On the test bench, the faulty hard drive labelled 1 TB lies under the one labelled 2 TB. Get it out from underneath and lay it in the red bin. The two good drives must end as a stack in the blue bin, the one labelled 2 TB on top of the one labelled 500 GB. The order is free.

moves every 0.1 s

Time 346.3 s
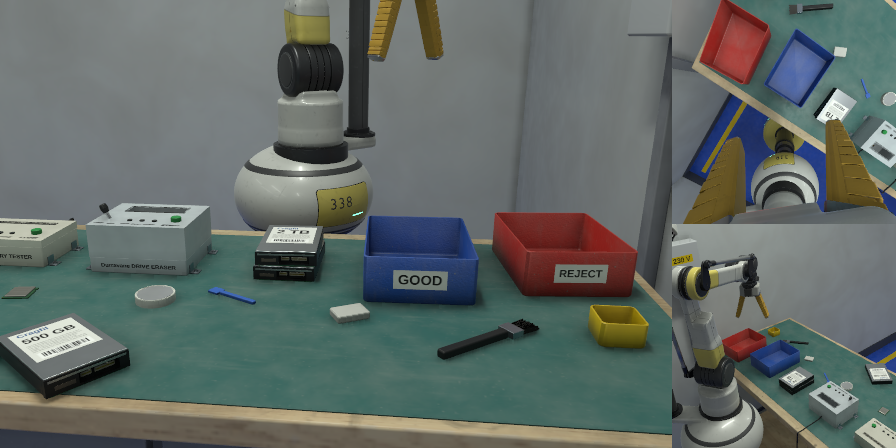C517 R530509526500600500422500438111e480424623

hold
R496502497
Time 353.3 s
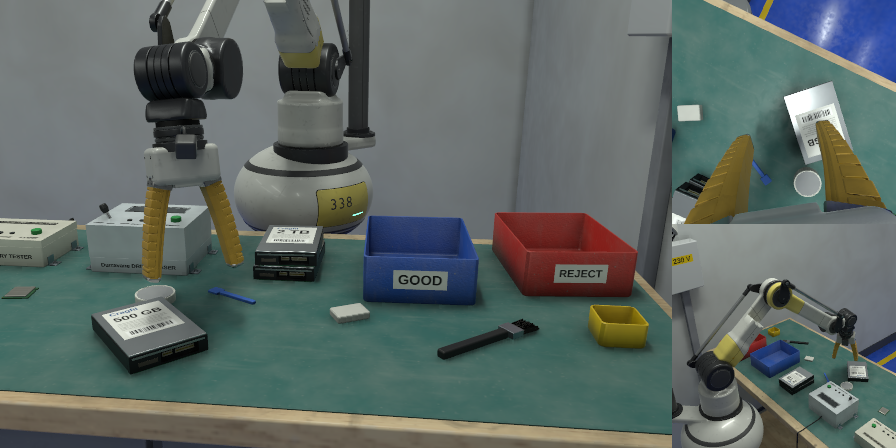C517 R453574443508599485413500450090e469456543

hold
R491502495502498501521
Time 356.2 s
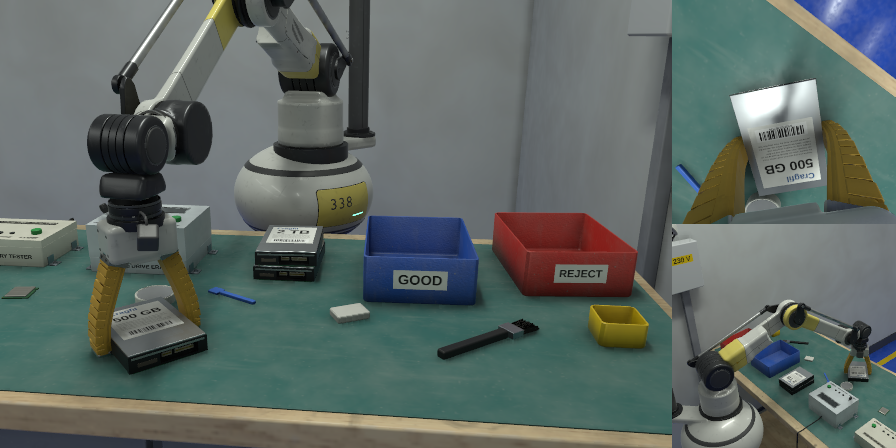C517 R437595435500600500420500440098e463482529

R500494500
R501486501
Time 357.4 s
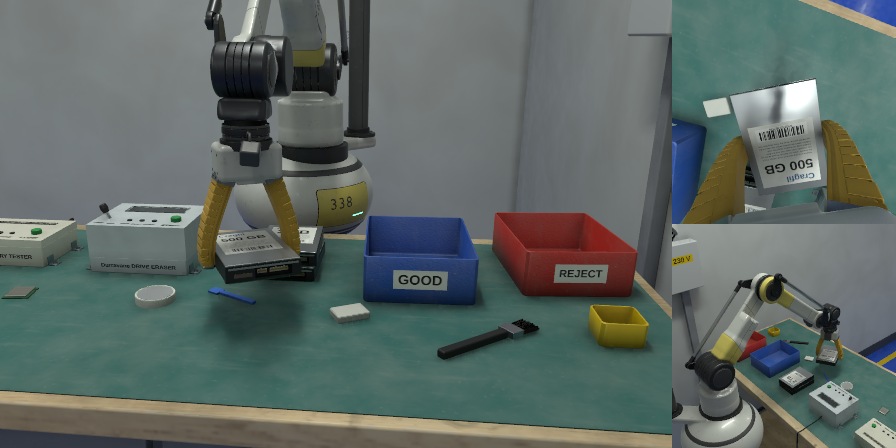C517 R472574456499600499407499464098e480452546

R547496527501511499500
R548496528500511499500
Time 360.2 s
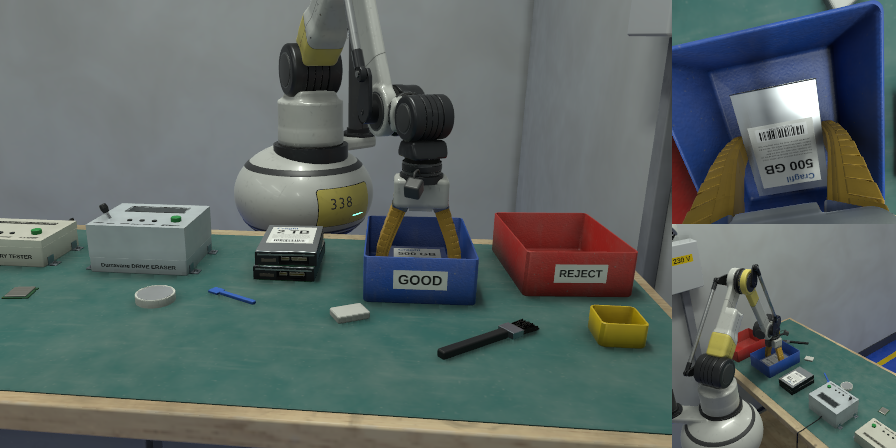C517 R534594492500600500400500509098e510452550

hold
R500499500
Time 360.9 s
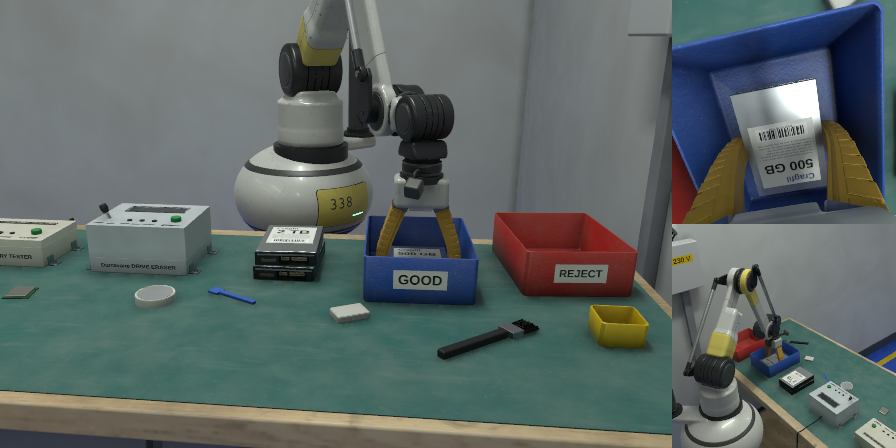C517 R534594492500600500400500509098e510451550

hold
hold
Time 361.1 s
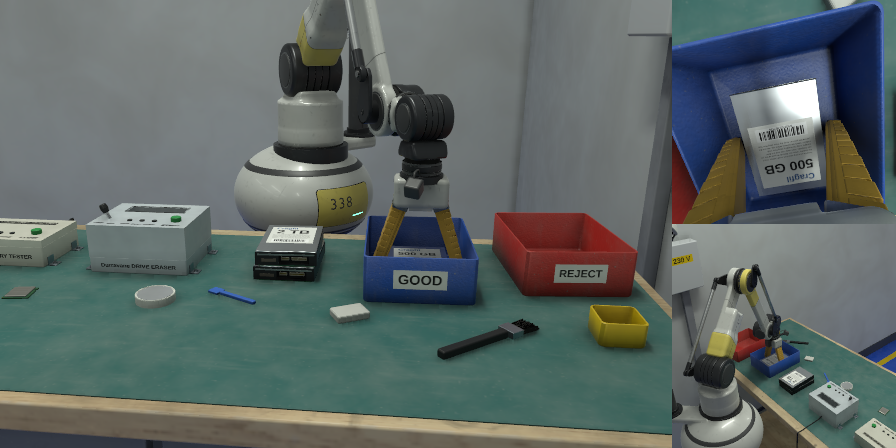C517 R534594492500600500400500509111e510451550

hold
hold
R500498500
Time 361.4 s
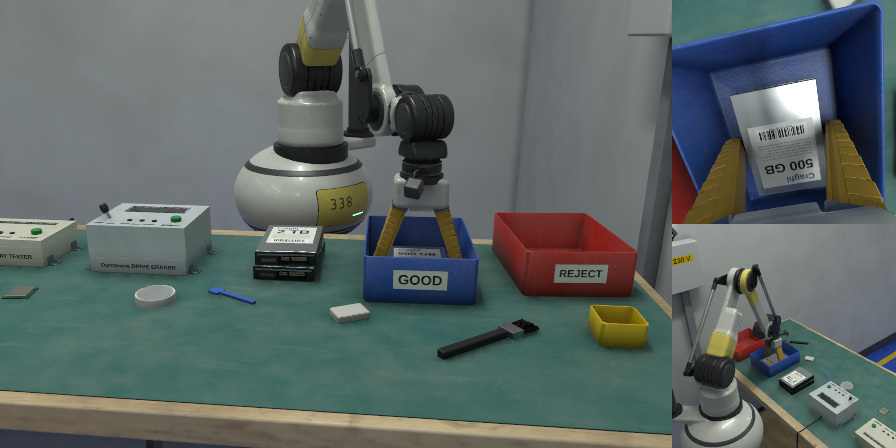C517 R534594492500600500400500509111e510451550

R500491500
R500480500
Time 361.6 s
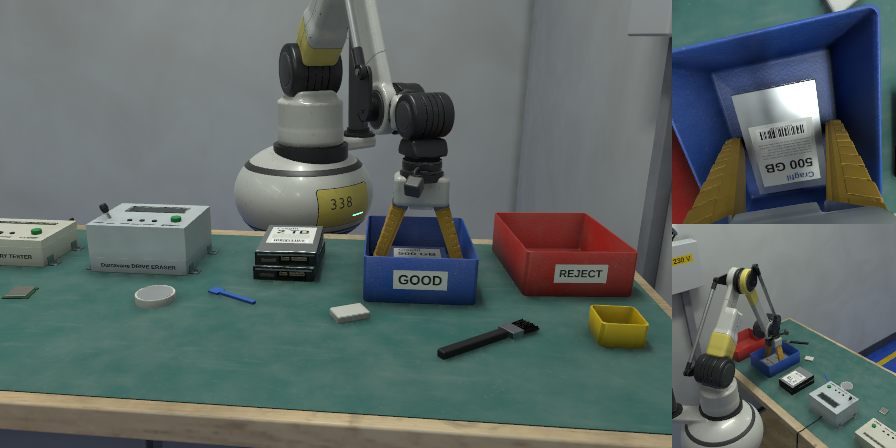C517 R534592492500600500400500509111e510450551

R500467500
R499458501
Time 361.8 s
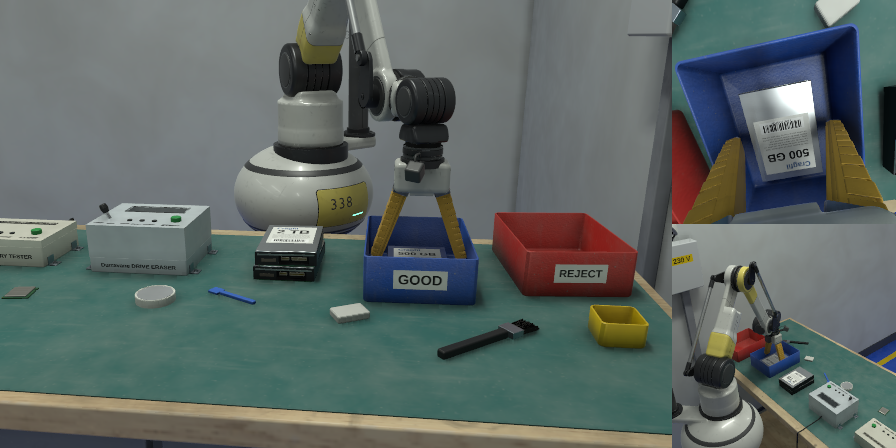C517 R534585491500600500400500509111e508446556

R498453501
R492454502
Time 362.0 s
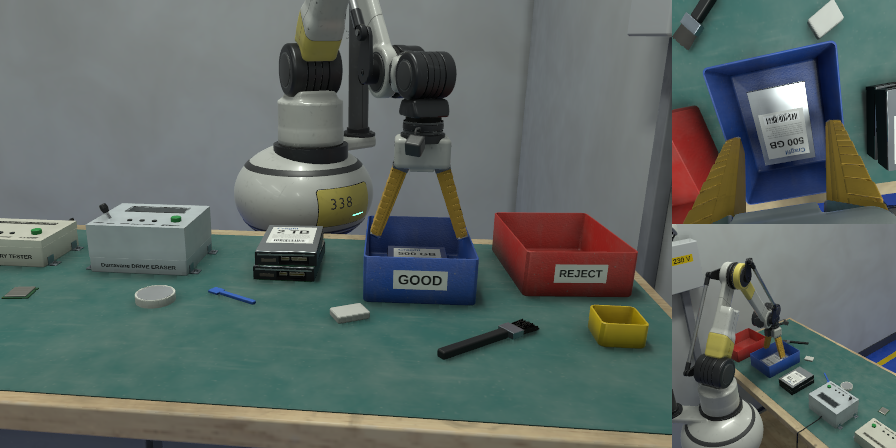C517 R534575492500600500400500509111e506441562

R477463506499499500500
R462476510
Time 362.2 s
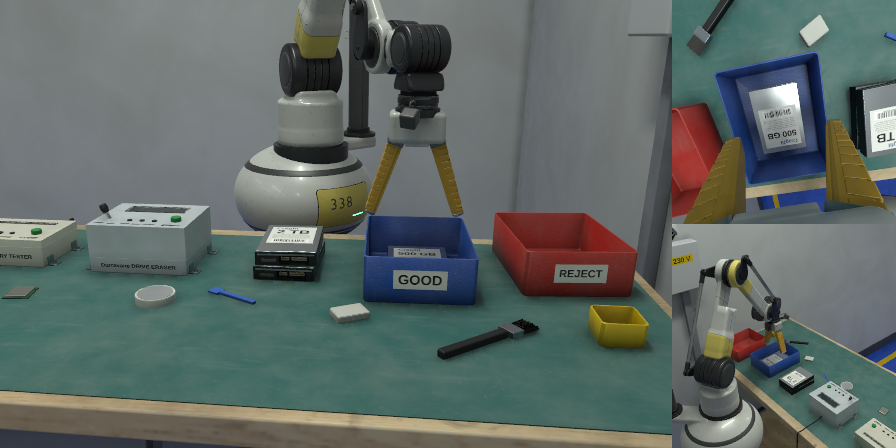C517 R530567493500600500400500509111e502436569

R452491513500499500500
R450502514
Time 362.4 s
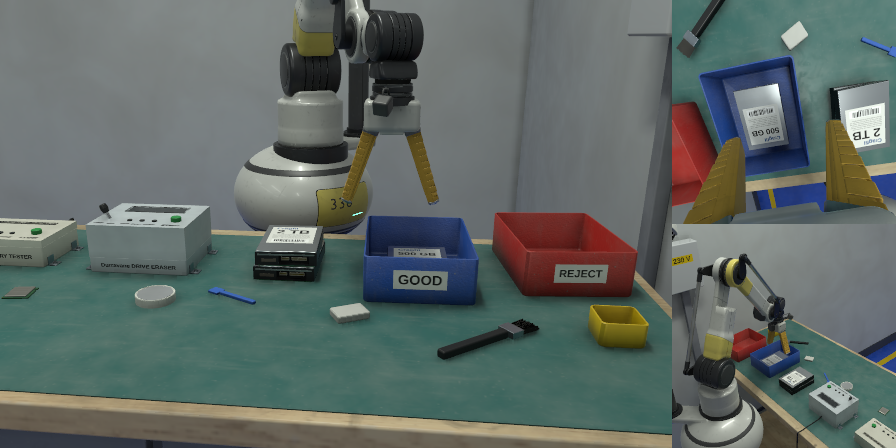C517 R519564496500600500400500508111e497433573

R451508513
R451510513500499501500
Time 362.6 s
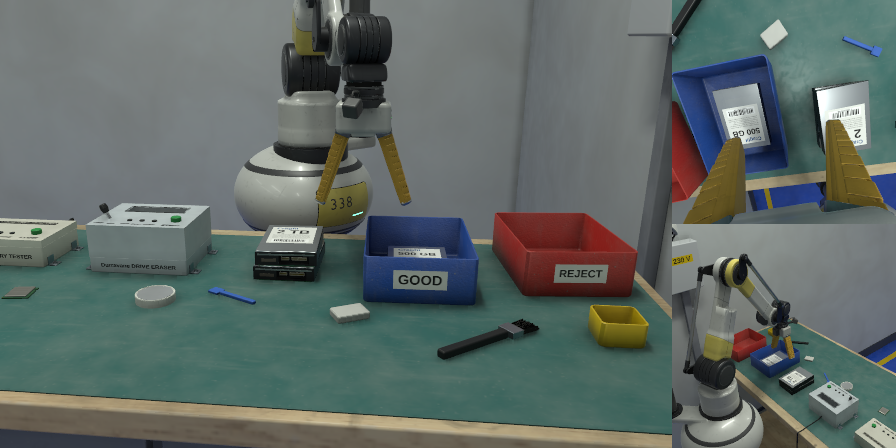C517 R509566499501600500400501507111e493432575

R450511513
R453511513
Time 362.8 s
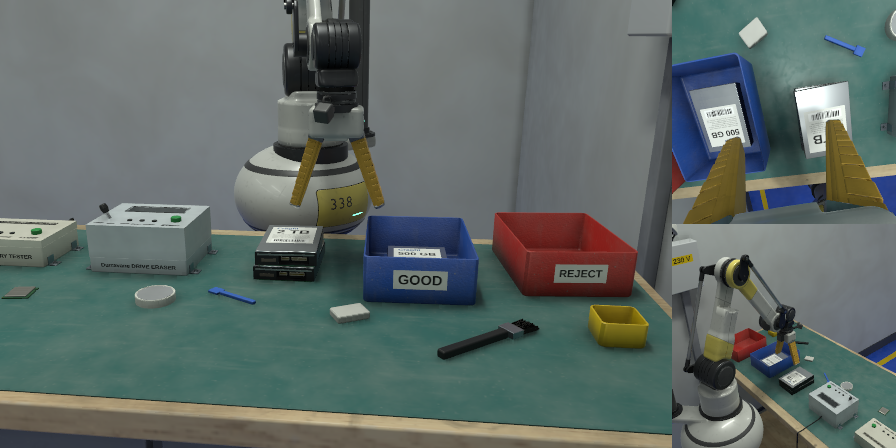C517 R498568501501600499400501507111e490432575

R457512512
R464512510
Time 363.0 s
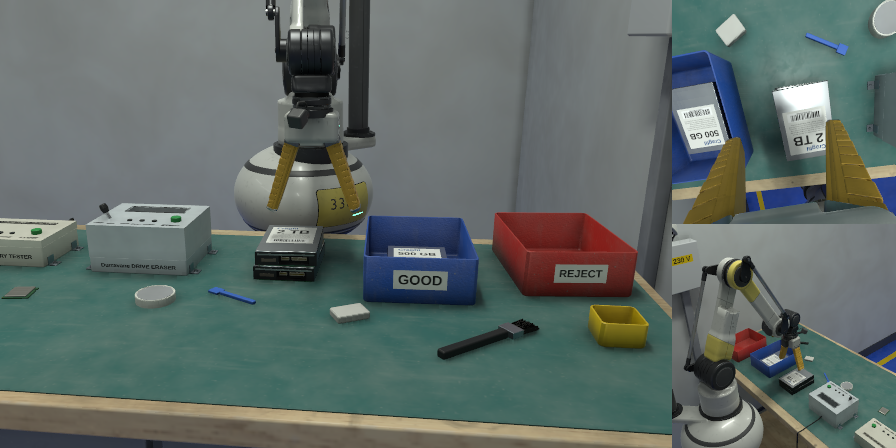C517 R488570504501600499400501507111e486432574

R476512506
R487510503
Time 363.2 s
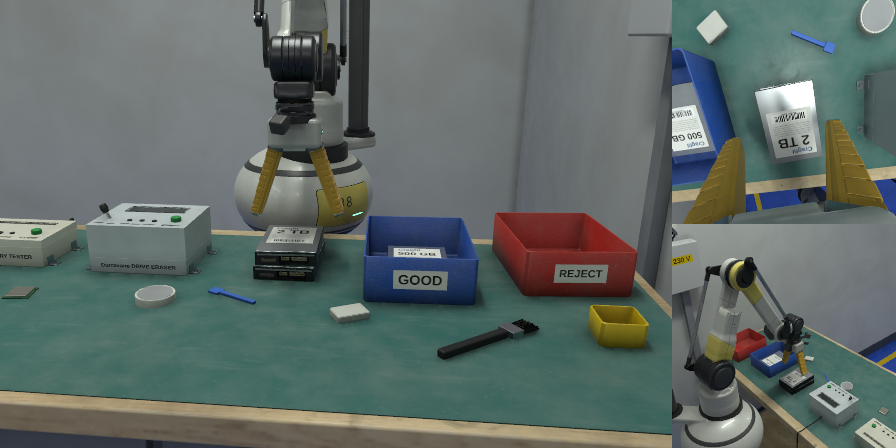C517 R483573506501600499400501507111e484432573

hold
hold
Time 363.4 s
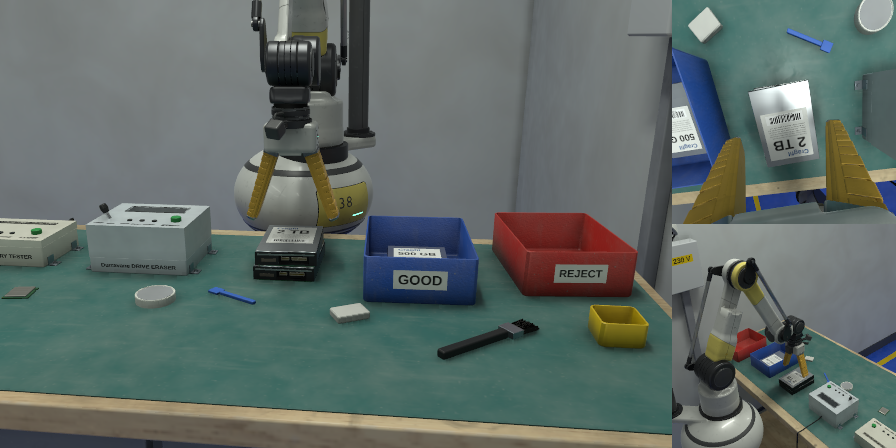C517 R481574506500600500400500507111e484433572

R500500500
hold
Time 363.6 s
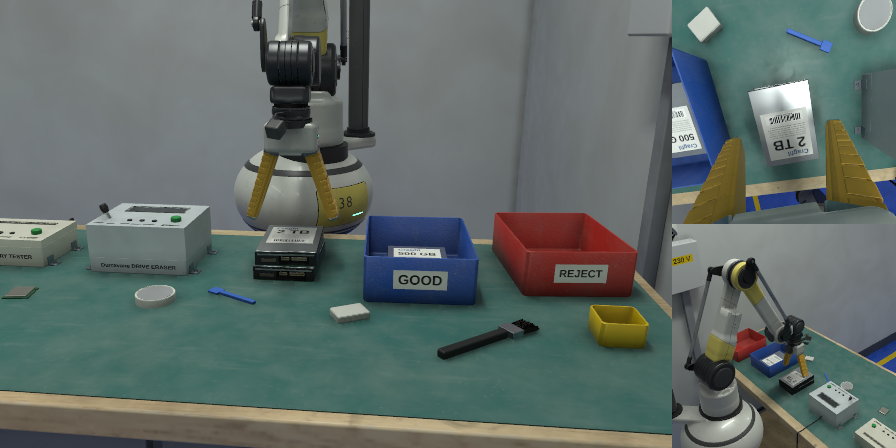C517 R481574506500600500400500507111e484433572

R499504500500499500500
R498512500
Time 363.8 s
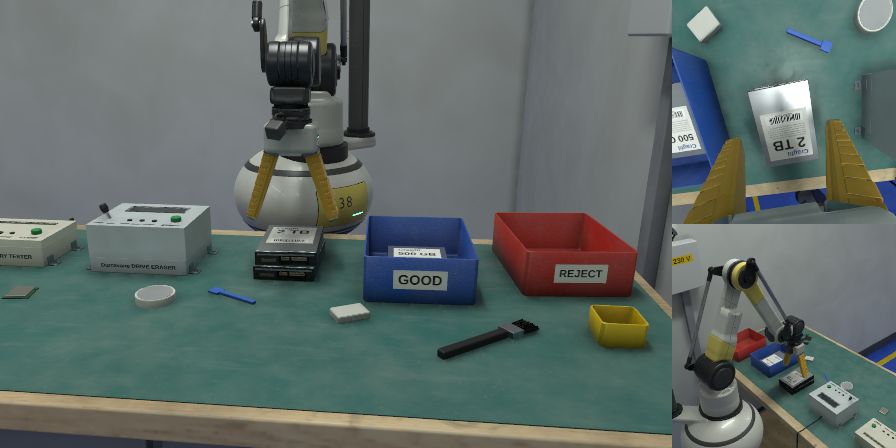C517 R481575506500600500400500506111e484433571

R497520499
R498525499501500500500
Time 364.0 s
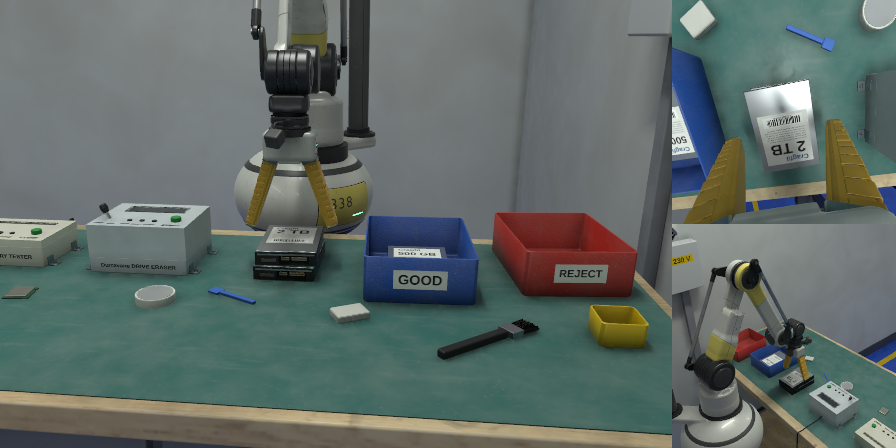C517 R481579506500600500400500506111e483435567

R499525500
R500519500
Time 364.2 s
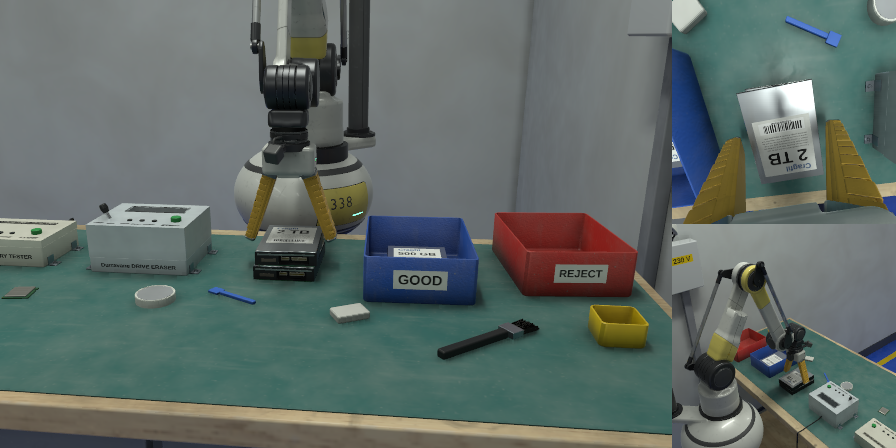C517 R480585506500600500400500506111e483439561

R500512500
hold
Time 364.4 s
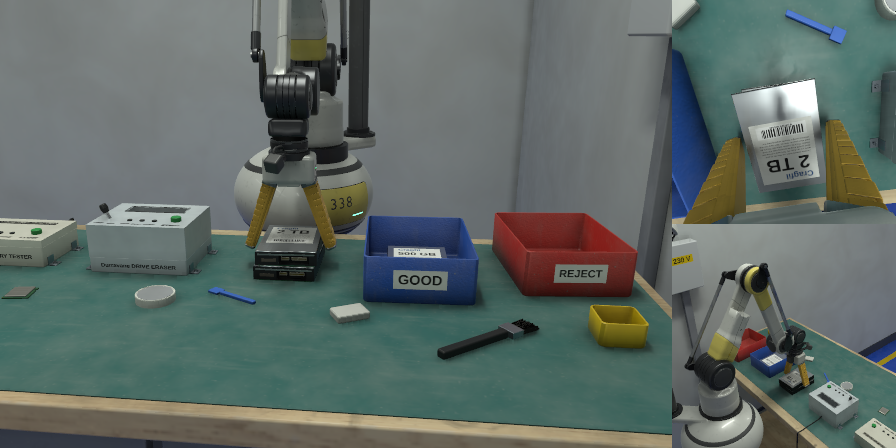C517 R480588506500600500400500506111e483441558

R500501500
R500500500
hold
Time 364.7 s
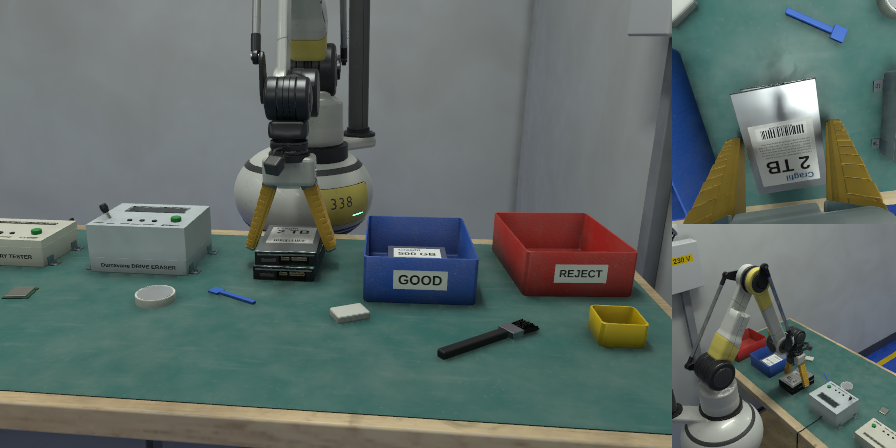C517 R480588506500600500400500506111e483441558

R500500500500500500479
hold
hold
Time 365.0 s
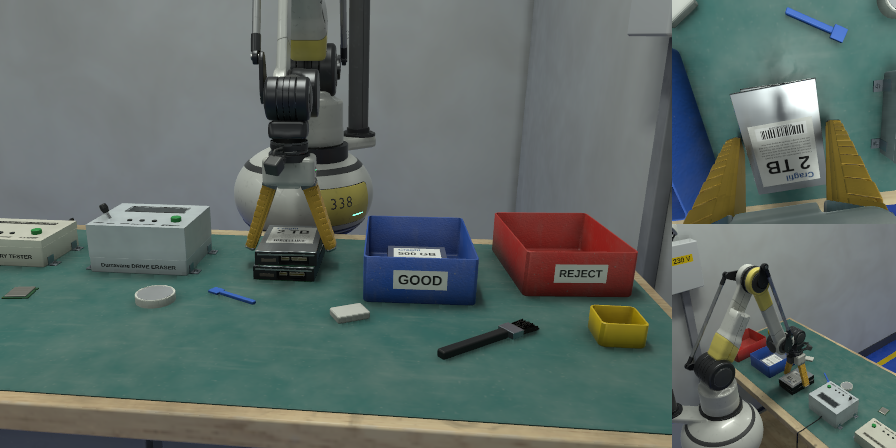C517 R480588506500600500400500506111e483441558

hold
hold
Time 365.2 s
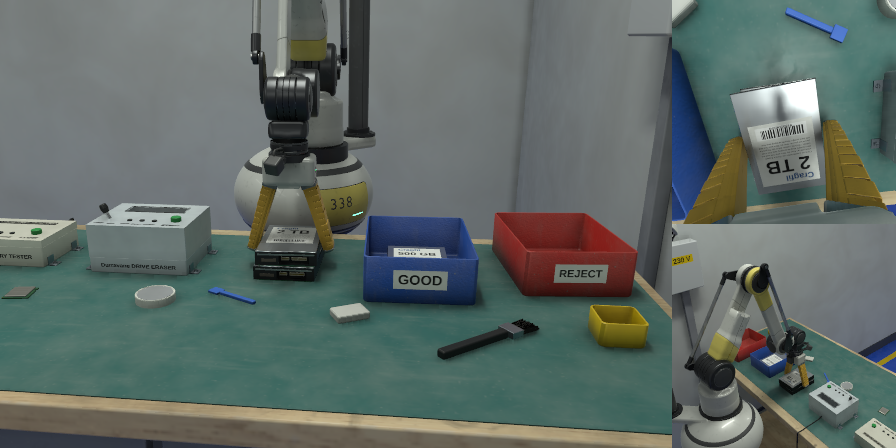C517 R480588506500600500400500506101e483441558

hold
hold
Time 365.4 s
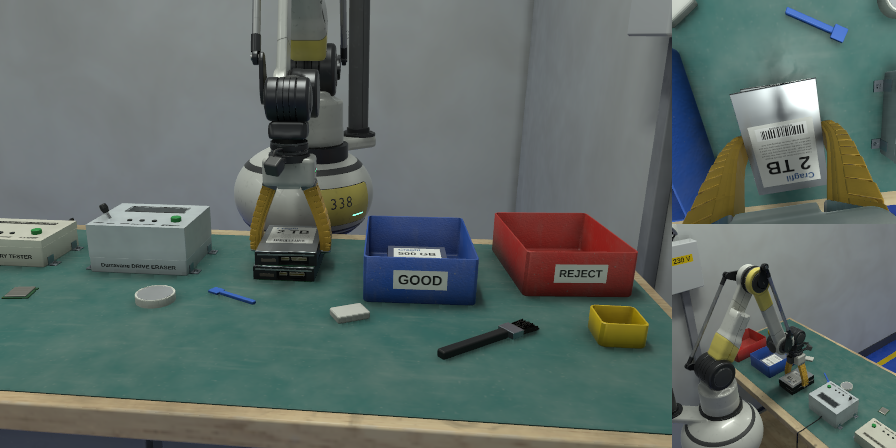C517 R480588506500600500400500506098e483441558

hold
R500496500
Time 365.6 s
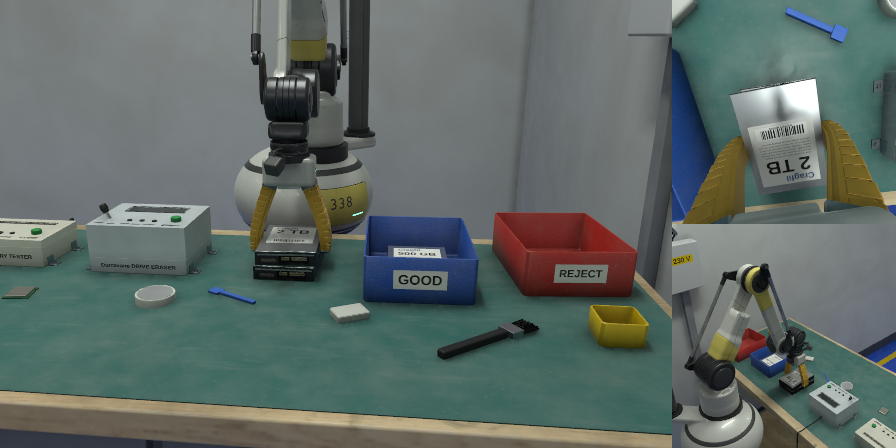C517 R480588506500600500400500506098e483441558

R501487499
R505477498
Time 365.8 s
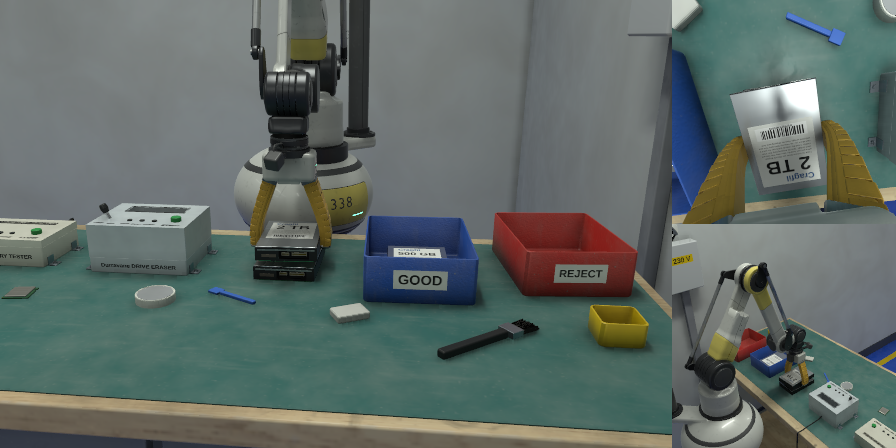C517 R481585505500600501400500506098e483440560

R515467497
R528465493
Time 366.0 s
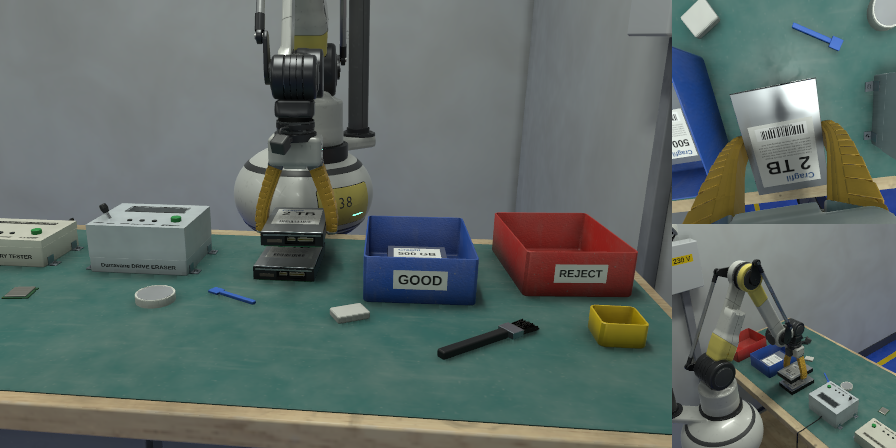C517 R485577504500600501400500506098e485436566

R541472490499501500500
R549482487
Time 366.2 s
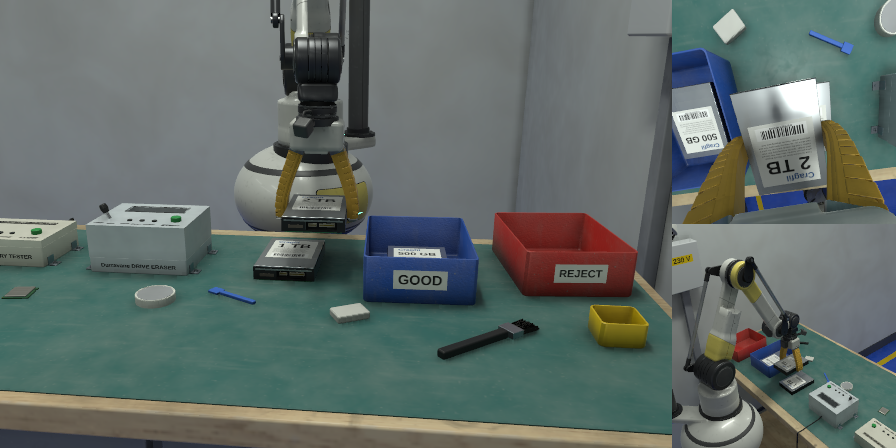C517 R494572502499600500400499507098e488433571

R552490486500501499500
R554494486
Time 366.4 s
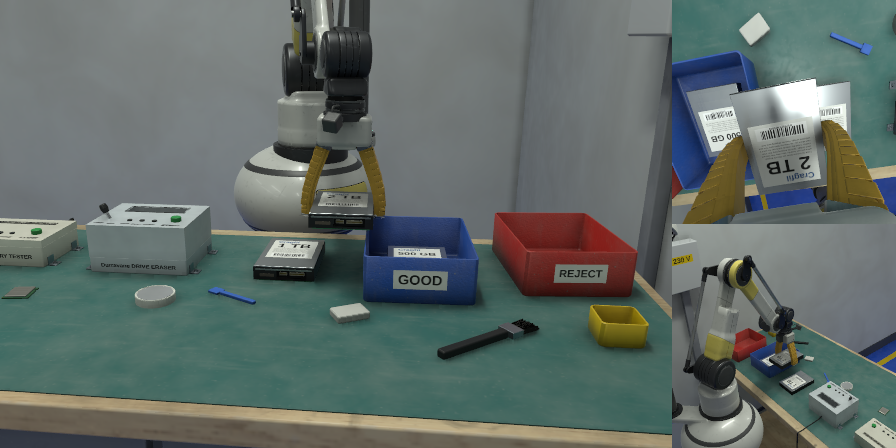C517 R506570499499600501400499508098e492433571

R555496486500501499500
R552497486
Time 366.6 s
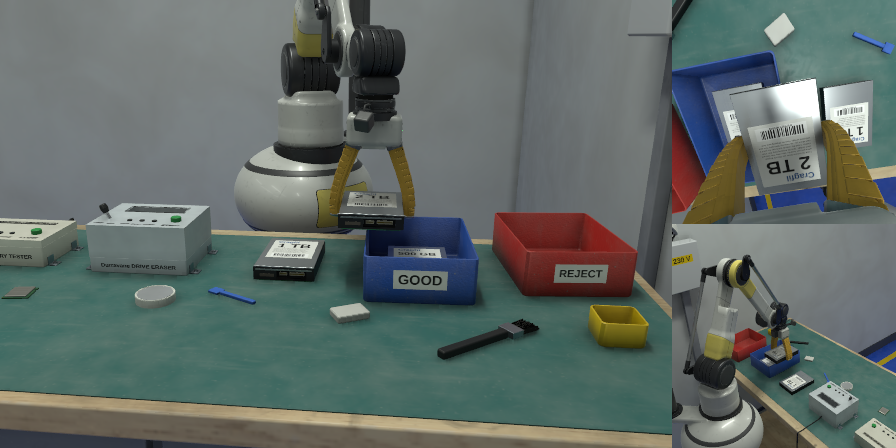C517 R518570496499600501400499508098e497435569

R549500487
R541503489
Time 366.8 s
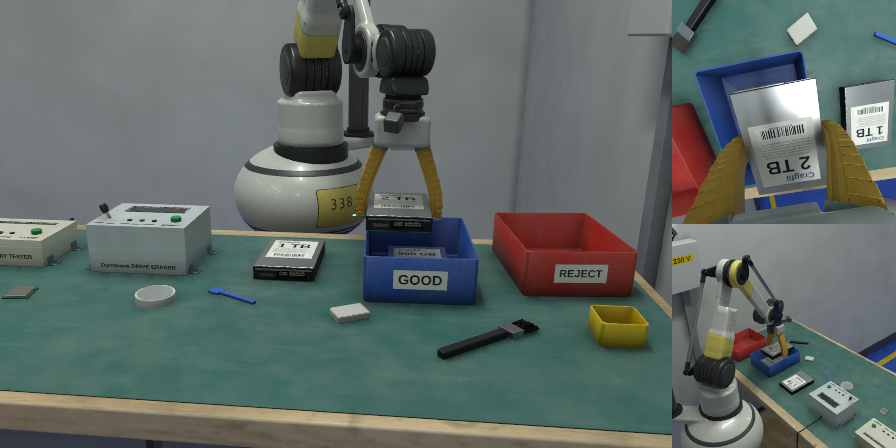C517 R528570493499600501400499508098e501437567

R528505493
R515505496
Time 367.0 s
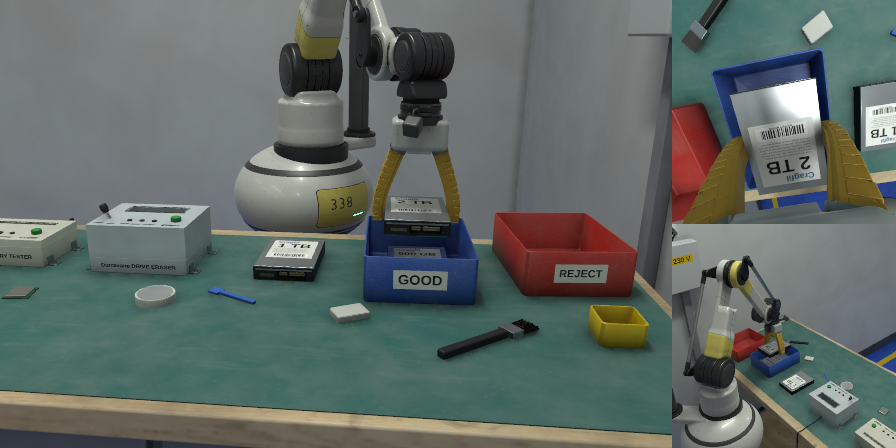C517 R533571492499600501400499508098e504438565

R506503498499501499500
hold
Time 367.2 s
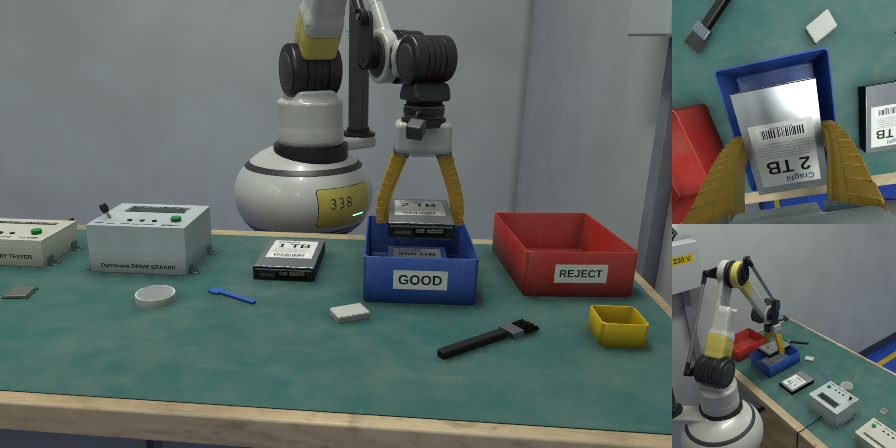C517 R534572492500600500400500509098e505439565

hold
hold
R500507501501500500500
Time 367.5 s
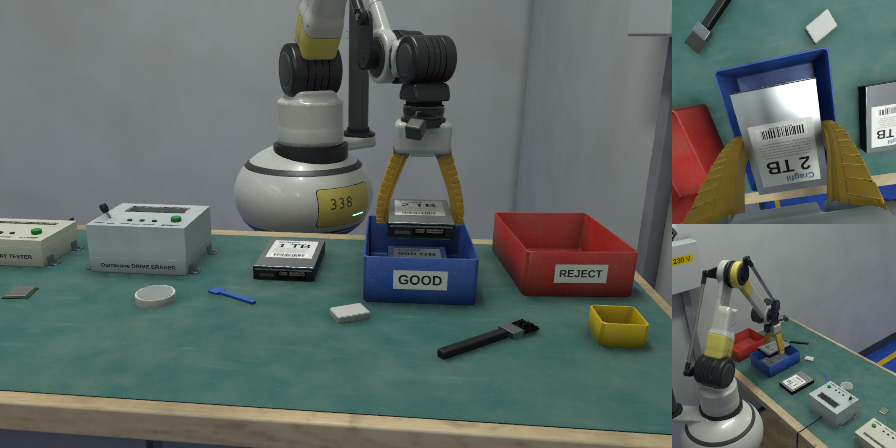C517 R534572492500600500400500509098e505439565

R501516501
R501523500
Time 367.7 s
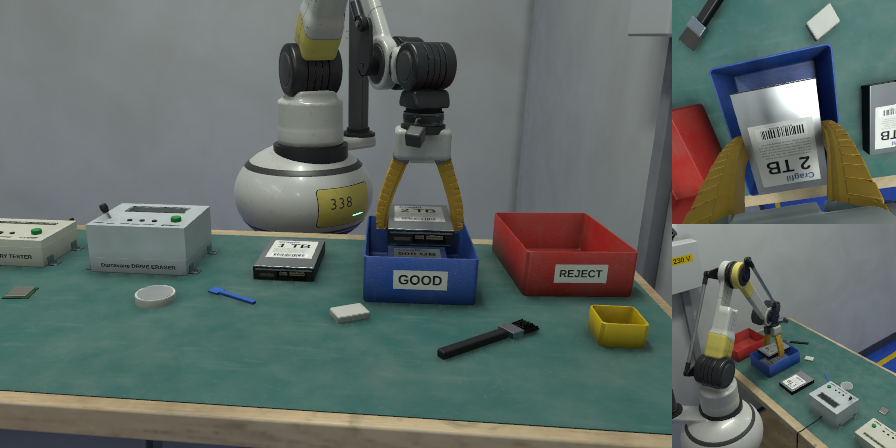C517 R534576492500600501400500509098e506441562

R500526500
R500522501
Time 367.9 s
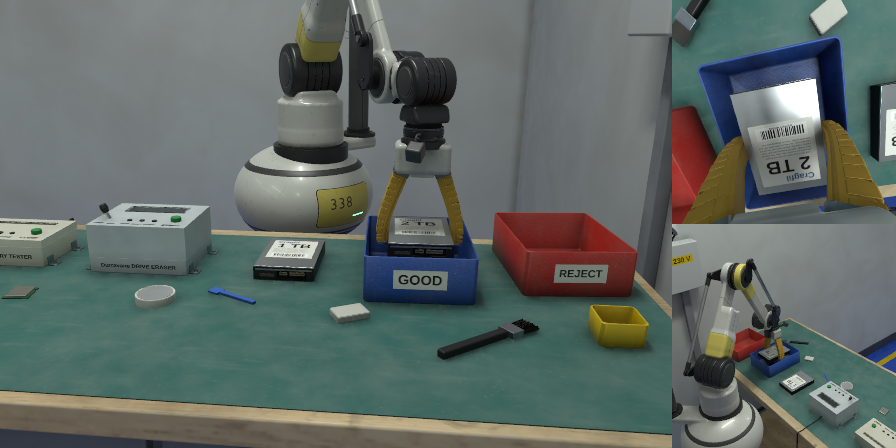C517 R534582492500600501400500509098e507444558

R500515500
R500509500
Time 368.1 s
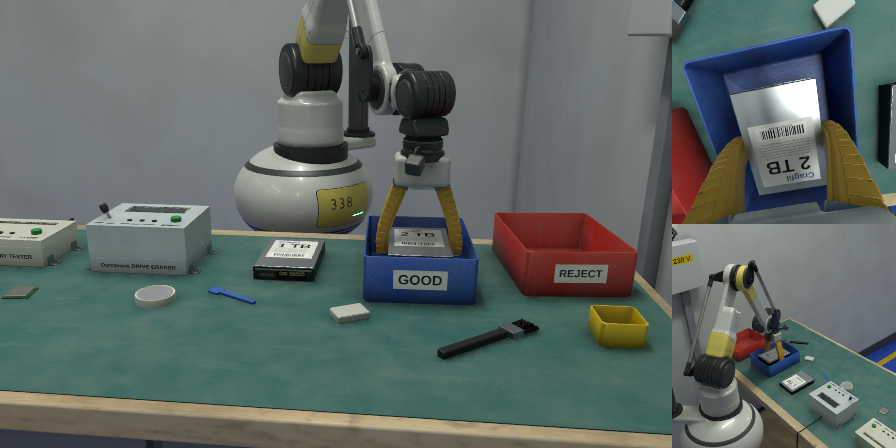C517 R534586492500600501400500509098e508446556

R500507500
hold
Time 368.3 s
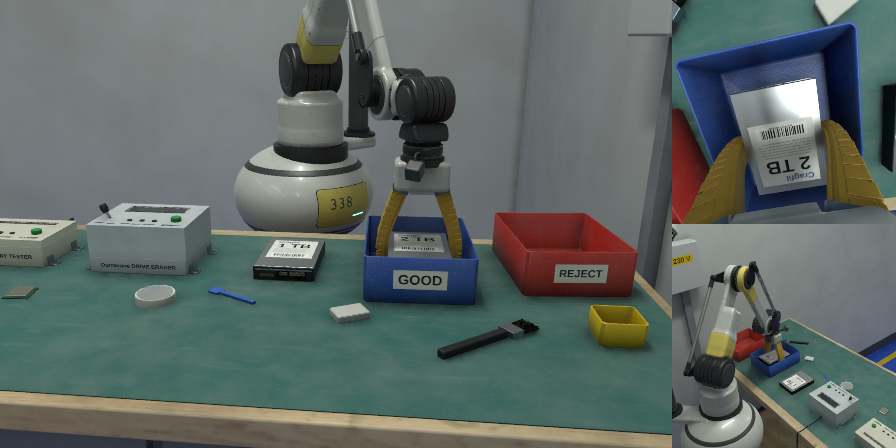C517 R534587492500600501400500509098e509447555

R500501501
hold
hold
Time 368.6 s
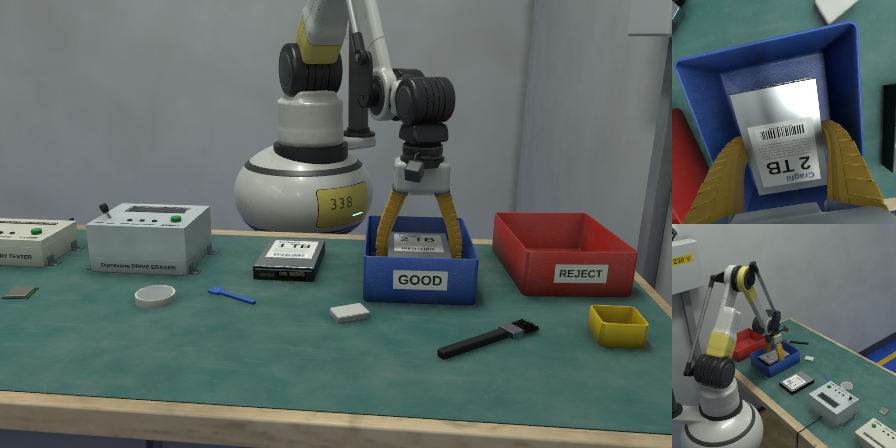C517 R534587492500600501400500509098e509447555

R500499500
hold
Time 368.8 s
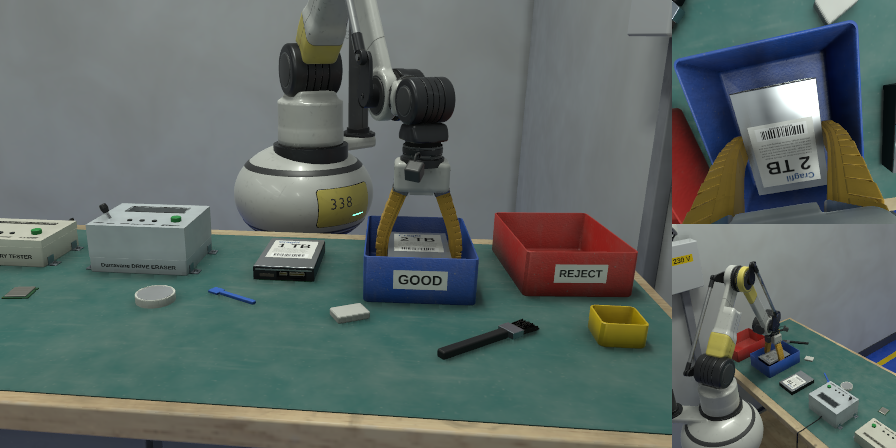C517 R534587492500600501400500509098e509447555

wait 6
R500500500500500500510
hold
hold
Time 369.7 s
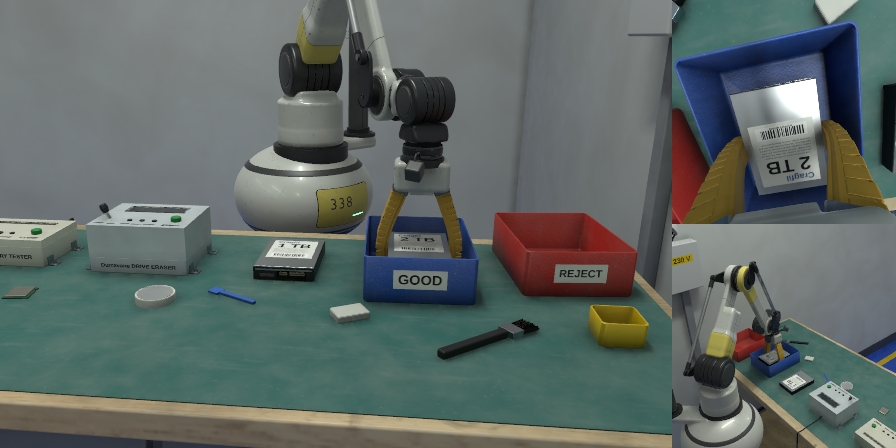C517 R534587492500600501400500509098e509447555

hold
hold
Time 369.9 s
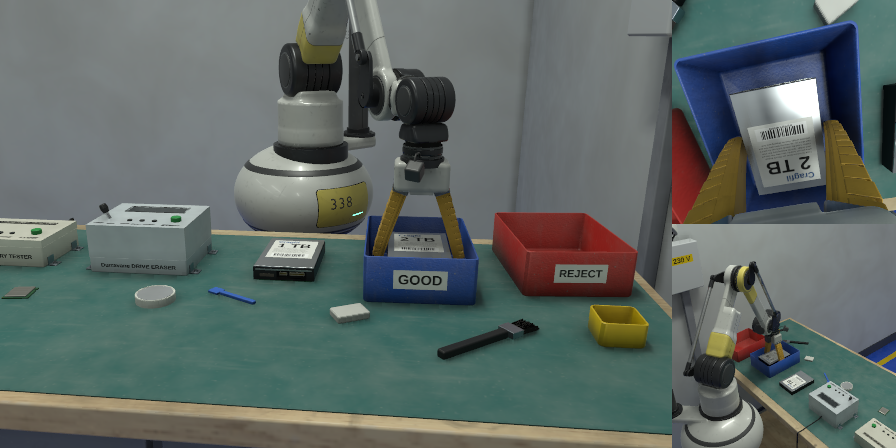C517 R534587492500600501400500509111e509447555

hold
R500498500
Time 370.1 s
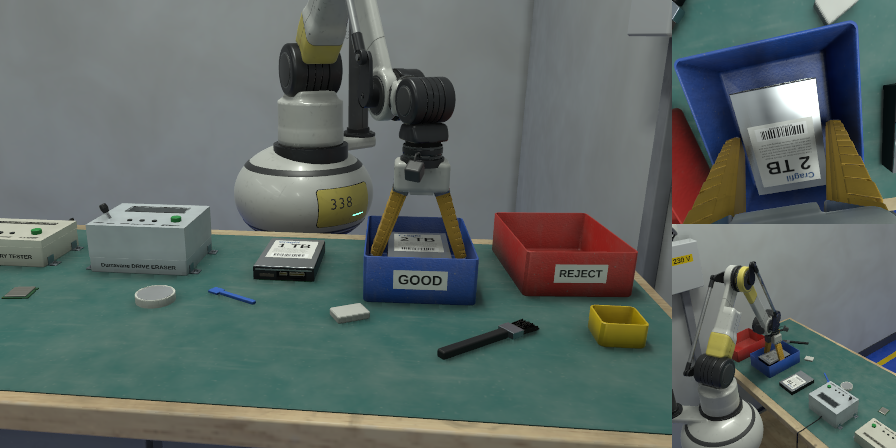C517 R534587492500600501400500509111e509447555

R500492500
R500482500
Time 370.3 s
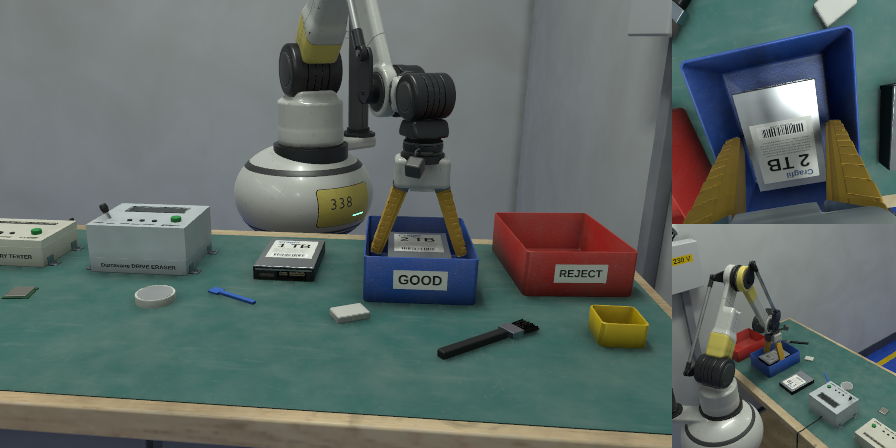C517 R534585492500600501400500509111e508446556

R499470500
R495462501
